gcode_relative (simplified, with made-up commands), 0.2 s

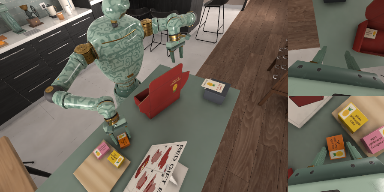R 621 -319 26, 44 -7 -89, -15 -99 0, 64. L 450 229 170, 25 0 -97, 0 -100 0, 59. Base. Camera 957 -318 674, -58 30 -76, 57 81 -12

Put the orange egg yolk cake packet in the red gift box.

T1 G91 G1 X0.1 Y-0.2 Z0.0 A0.0 B0.0 C0.0 S46.4
